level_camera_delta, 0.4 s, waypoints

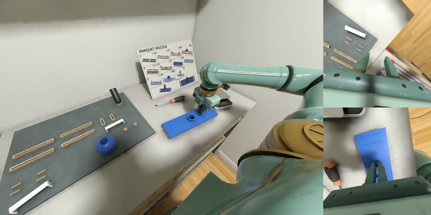R 199 392 374, 5 100 3, 47 0 -88, 8. L -485 290 -25, 0 100 1, -51 0 -86, 43. Base. Head -37 44. Camera 449, 0 70 72, 100 0 0

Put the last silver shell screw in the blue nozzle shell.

R500507500500500500492 L500500500 B500500500 E502500
